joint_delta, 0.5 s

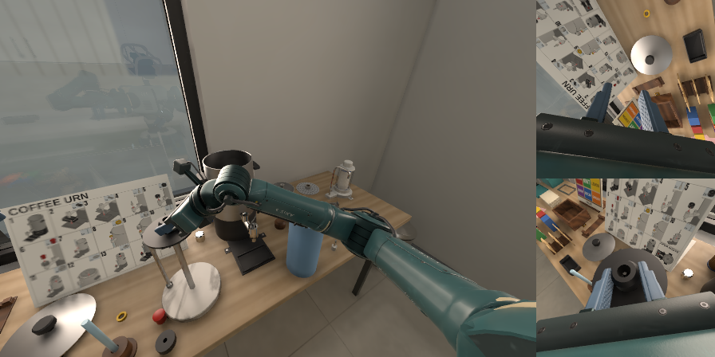R joints 65 15 -61 103 -121 61 11, 475 126 290, 32 75 -58, 92 -40 0, 37. L joints 105 74 -77 111 -94 104 -83, 437 384 380, 33 13 -94, -85 48 -23, 40. Torso joints 409. Base. Camera 117 -23 591, 84 -22 -50, -25 -97 0

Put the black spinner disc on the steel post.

R411516455477438414461463 B500500500
